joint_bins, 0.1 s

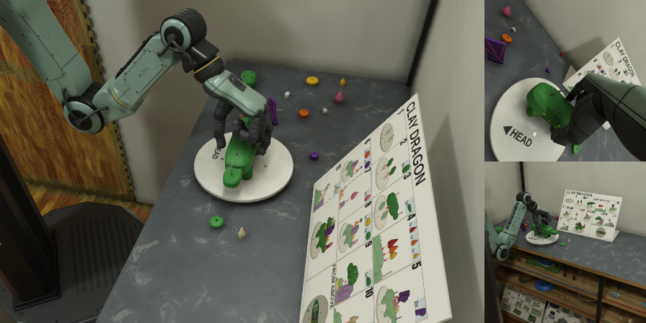R joints 34 15 123 -12 -100 -12, 487 -325 87, -15 -21 -97, 83 -55 0, 46, tips 20 12 149, 20 101 150, 8 52 89, -14 48 79. Torso joints 555. Base. Camera 251 -992 715, 24 68 -69, 94 -34 -1

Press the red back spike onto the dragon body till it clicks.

128 128 128 128 128 128 100 128 128 128 128 128 128 128 128 128 128 128 128 128 128 128 128
